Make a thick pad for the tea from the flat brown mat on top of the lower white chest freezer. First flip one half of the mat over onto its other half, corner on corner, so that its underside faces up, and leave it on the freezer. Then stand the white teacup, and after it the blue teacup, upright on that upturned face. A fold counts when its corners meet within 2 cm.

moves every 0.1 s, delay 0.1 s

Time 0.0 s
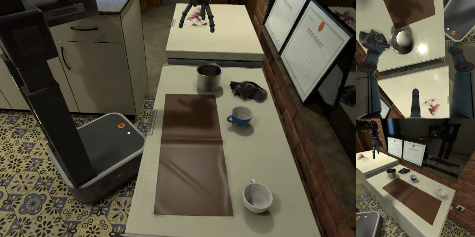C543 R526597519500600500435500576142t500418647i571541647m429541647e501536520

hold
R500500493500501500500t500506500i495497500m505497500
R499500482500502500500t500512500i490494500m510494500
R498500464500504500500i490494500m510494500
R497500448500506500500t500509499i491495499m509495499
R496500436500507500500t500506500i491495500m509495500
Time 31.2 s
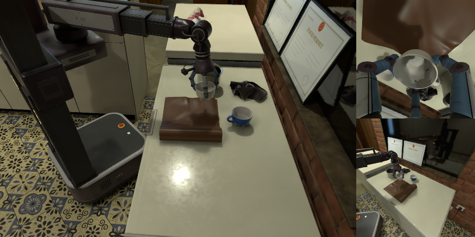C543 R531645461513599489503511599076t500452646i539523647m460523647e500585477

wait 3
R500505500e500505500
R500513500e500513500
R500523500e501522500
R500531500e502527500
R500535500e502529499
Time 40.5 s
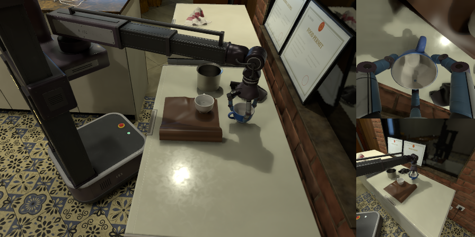C543 R570658440500600499503501600075t500451646i539522646m461521646e547596451

R500465500e500471499
R500471500e500471499
R500480500
hold
Ri482492496m518492496
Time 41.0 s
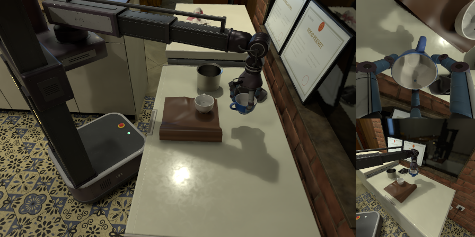C543 R570646440500600499503501600075t500451646i539522646m461521646e547584451

hold
hold
hold
R490500503500499500500
R479500507500497500500
R462500512500495500500
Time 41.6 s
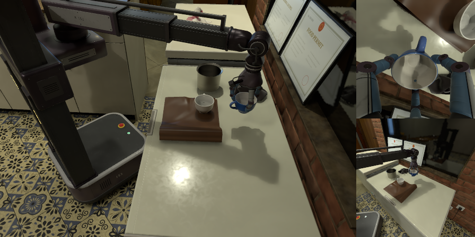C543 R569645441500600499502501600075t500452646i539522646m461522646e547584451

R450499516500493500500
R442500518500492500500
R440500520500492500500
R440500520500492501500
R441500520500492501500i481493496
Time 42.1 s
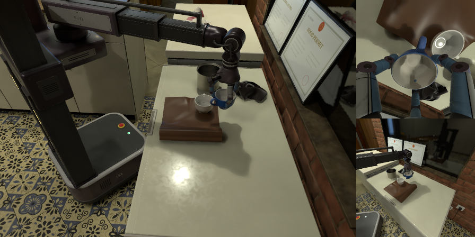C543 R548645448501600499492501600075t500452646i539522646m461522646e527584457

R440500519500492501500
R440500519500492500500
R440500519501492500500
R441500519501492500500
R445500518500493501500
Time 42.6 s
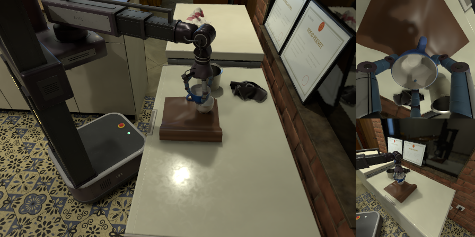C543 R523645456500600500480500598075t500452646i538522646m461522646e502584466

R450500517500493501500
R459500513500495500500
R469500510500496500500
R482500506
R492500503
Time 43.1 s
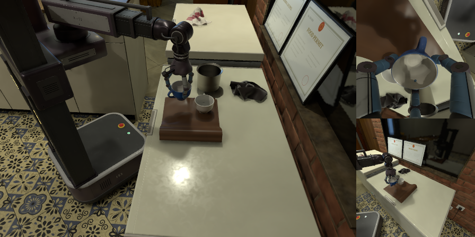C543 R504645462500600500472500596075t500452646i538523646m461522646e482584473

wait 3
Rm519493496
R500502500
R500508500e499509500
R499518500e499517500
R500527500e499525500
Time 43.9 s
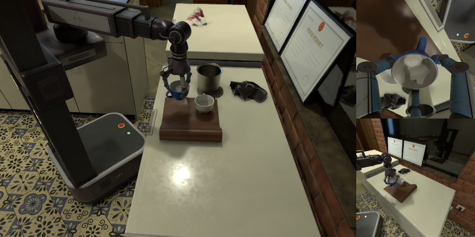C543 R503646462500600500472500596075t500452646i538523646m461522646e481584474

R500534500e499529500
R500535500e500529500
R500534500e500529500
R500532500e499529500
R500526500e500526500
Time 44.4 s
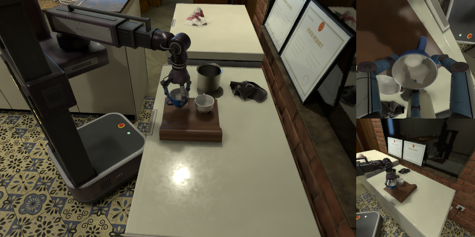C543 R503657462500600500472500596075t500452646i538523646m461522646e480596474

hold
hold
hold
hold
hold
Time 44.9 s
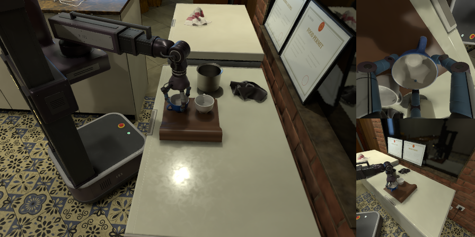C543 R503664462500600500472500596075t500452646i538523646m461522646e480602474

R500500501t500507500i486495498m513495498
Rt500502500i496498500m504498500
Rt500499500i501500500m499500500
Rt500499500i501501500m499501500
Rt500498500i501501500m499501500
Rt500498500i502501500m498501500
Rt500494500i507504500m493504500
Rt500489500i511507500m489507500
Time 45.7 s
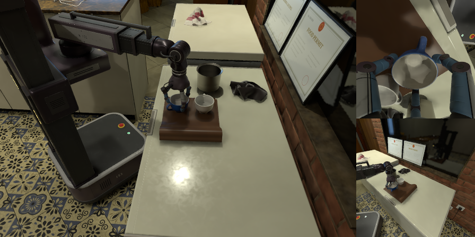C543 R503664463500600500472500596080t500449646i541524647m459523647e480602474

Rt500489500i512507500m489507500
Rt500493500
hold
hold
hold
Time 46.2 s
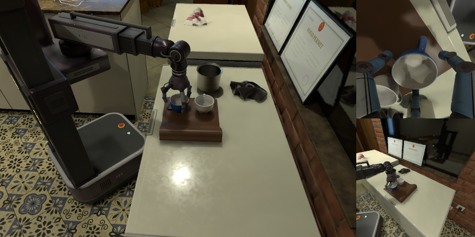C543 R503664463500600500472500596108t500438647i554531647m447531647e481602474

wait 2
R500496500e499496500
R500489500e499489500
R500479500e499481500
R500470500e499474500
R500465500e500471500
R500463500e499471500
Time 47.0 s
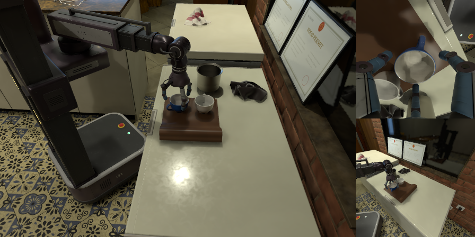C543 R503659463500600500472500596108t500438647i554531647m447531647e481597474

R500464500e499471500
R500465501e500471500
R500465501e500471500
R500464500e500471500
R500467500e500471500
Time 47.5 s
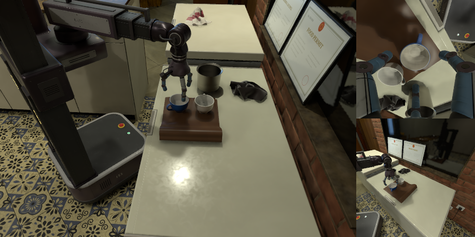C543 R503646463500600500472500596108t500438647i554531647m447531647e480585474

R500473500e500473500
R500482500e500482500
hold
hold
R500500500
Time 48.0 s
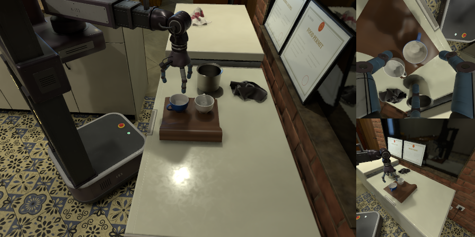C543 R503637463500600500472500596108t500438647i554531647m447531647e480575474

hold
hold
hold
hold
hold
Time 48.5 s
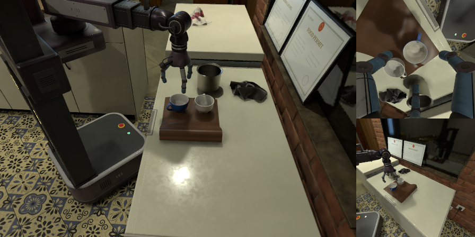C543 R503637463500600500472500596108t500438647i554531647m447531647e480575474

hold
hold
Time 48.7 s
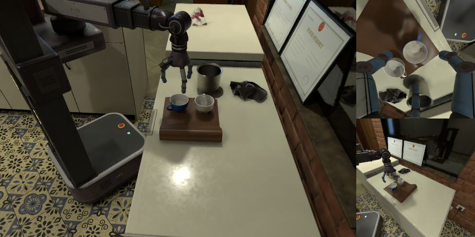C543 R503637463500600500472500596108t500438647i554531647m447531647e480575474

hold
hold
hold
hold
hold
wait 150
done
